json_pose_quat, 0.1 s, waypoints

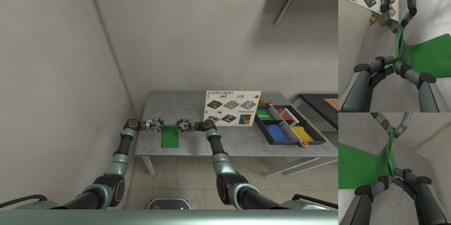R 611 -70 924, 44 73 -53, 78 -1 63, 0, tips 0 -9 147, 12 6 147, -12 6 148. L 606 53 937, 43 -73 -53, -77 1 -64, 0, tips 0 7 143, 12 -8 145, -12 -7 146. Base. Head 0 49. Camera 133 0 1610, 66 0 -75, 0 -100 0
{"right": {"position": [0.611, -0.070, 0.924], "rotation": [0.046, -0.520, -0.703, -0.483], "gripper": 0.000, "thumb": [0.000, -0.009, 0.147], "index": [0.012, 0.006, 0.147], "middle": [-0.012, 0.006, 0.148]}, "left": {"position": [0.606, 0.053, 0.937], "rotation": [0.047, 0.513, -0.709, 0.482], "gripper": 0.000, "thumb": [0.000, 0.007, 0.143], "index": [0.012, -0.008, 0.145], "middle": [-0.012, -0.007, 0.146]}, "base": [0.000, 0.000, 0.000], "head": [0.000, 0.849]}

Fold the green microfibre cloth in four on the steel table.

{"right": {"position": [0.576, -0.070, 0.912], "rotation": [0.034, -0.512, -0.703, -0.492], "thumb": [0.000, 0.002, 0.142], "index": [0.012, -0.003, 0.144], "middle": [-0.012, -0.003, 0.144]}, "left": {"position": [0.568, 0.053, 0.922], "rotation": [0.035, 0.504, -0.710, 0.491], "thumb": [0.000, -0.004, 0.138], "index": [0.012, 0.000, 0.142], "middle": [-0.012, 0.004, 0.141]}, "base": [0.001, 0.000, 0.000], "head": [-0.011, 0.855]}
